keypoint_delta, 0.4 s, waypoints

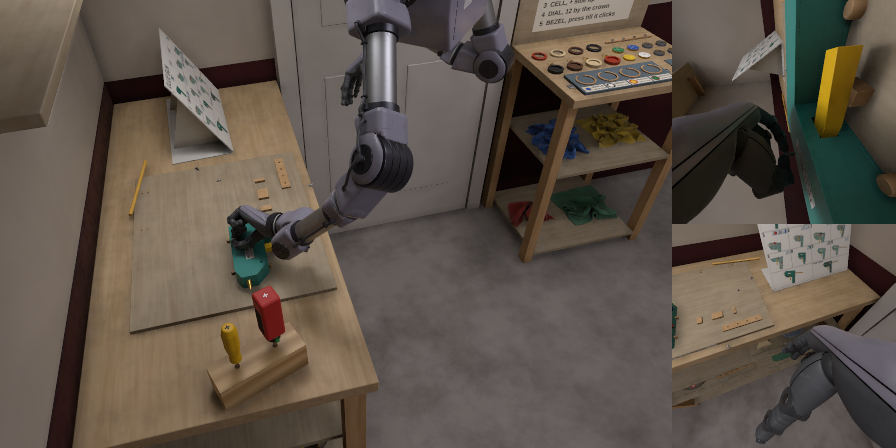R 47 796 1396, 11 82 -56, -83 39 41, 96, tips 15 -12 123, 26 105 124, 5 106 125, -16 106 122, -40 102 103. L -294 920 942, -83 52 -20, 32 16 -93, 0, tips 16 -37 108, 22 -55 109, 5 -44 68, -11 -41 61, -27 -39 55. Base. Camera 1846, -2 68 73, 100 4 0

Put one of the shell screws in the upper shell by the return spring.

R500500500 L500503499t501498500i500503498m500500501r500500500l500500500
